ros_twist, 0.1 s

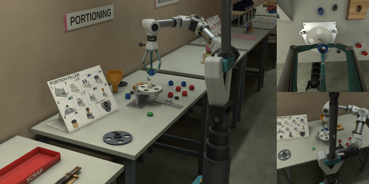R 498 -91 209, 0 -1 -100, -49 -87 1, 32, tips 0 -23 198, 19 11 198, -19 11 199. Base. Camera -580 1940 900, 47 -81 -34, -87 -50 0

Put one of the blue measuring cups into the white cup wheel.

twist: {linear: {x: 0.000, y: 0.155, z: -0.137}, angular: {x: -0.01, y: 0.02, z: 0.14}}
gripper: {position: 0.017}
thumb: {thumb_x: 0.000, thumb_y: 0.000, thumb_z: 0.000}
index: {index_x: 0.000, index_y: 0.000, index_z: 0.000}
middle: {middle_x: 0.000, middle_y: 0.000, middle_z: 0.000}
cmd_vel: {linear: {x: 0.000, y: 0.000}, angular: {z: 0.00}}
